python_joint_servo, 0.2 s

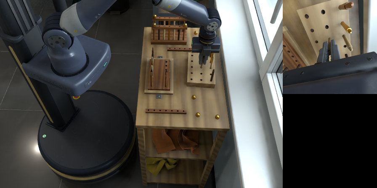R joints -30 59 62 0 59 96, 555 287 72, 0 0 -100, 91 41 0, 8. Torso joints 467. Base. Camera 749 -577 992, -31 51 -80, 88 47 -4
arm.servo_j([-0.526, 1.033, 1.075, -0.005, 1.034, 1.672])
arm.gripper.move(0.008)
torso.move(0.467)
base.move(0.000, 0.000, 0.000)

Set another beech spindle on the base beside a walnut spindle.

arm.servo_j([-0.526, 1.004, 1.072, -0.004, 1.064, 1.671])
arm.gripper.move(0.000)
